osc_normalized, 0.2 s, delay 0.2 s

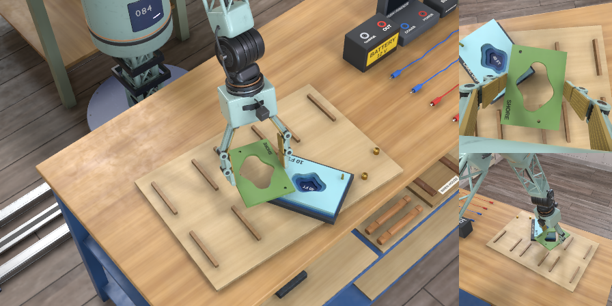R 890 -166 106, 28 -10 -95, -30 -95 1, 129. Camera 1712 -822 1500, -51 36 -78, 62 78 -5

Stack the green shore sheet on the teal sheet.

[0.126, 0.134, -0.001, 0.003, -0.009, 0.239, -0.37]
